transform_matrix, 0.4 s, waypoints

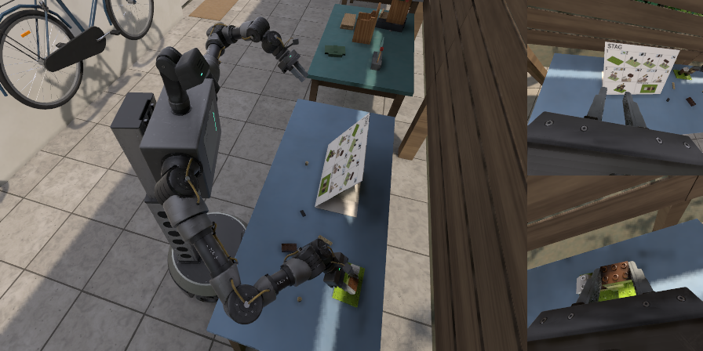R 649 -409 105, 71 -26 -65, -35 -94 0, 47. L 492 434 390, 72 -38 -57, -47 -88 0, 30. Base. Camera 343 -764 1170, -2 62 -79, 100 3 0
right matrix: 0.612 -0.351 0.709 0.649 -0.232 -0.936 -0.263 -0.409 0.756 -0.004 -0.654 0.105; gripper: 0.047
left matrix: 0.504 -0.469 0.725 0.492 -0.271 -0.883 -0.383 0.434 0.820 -0.003 -0.573 0.390; gripper: 0.030
base: 0.000 0.000 0.000

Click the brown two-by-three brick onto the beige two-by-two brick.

right matrix: 0.626 -0.351 0.696 0.648 -0.232 -0.936 -0.264 -0.409 0.744 0.004 -0.668 0.092; gripper: 0.038
left matrix: 0.505 -0.469 0.724 0.493 -0.271 -0.883 -0.383 0.434 0.819 -0.003 -0.574 0.389
